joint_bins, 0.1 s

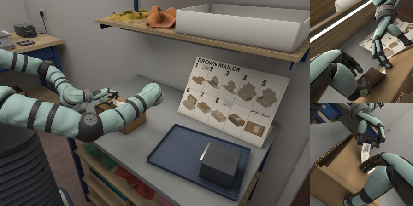R joints 56 47 -34 60 142 -100 -52, 559 -230 871, -1 24 -97, -7 97 24, 65, tips 12 -1 104, 17 76 105, 3 77 104. L joints 71 14 -81 92 2 -86 120, 535 -135 902, 68 -23 -70, -65 24 -72, 6, tips 15 -26 91, 15 -52 92, 5 -36 62. Torso joints 227. Base. Camera 138 -919 1415, 54 66 -52, 77 -63 -1

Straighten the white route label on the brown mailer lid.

128 128 128 128 128 128 128 199 128 128 128 128 128 128 128 128 128 128 128 128 128 127 128 128 5 128 125 129 129 131 128 128 128 128 128 128 128 128
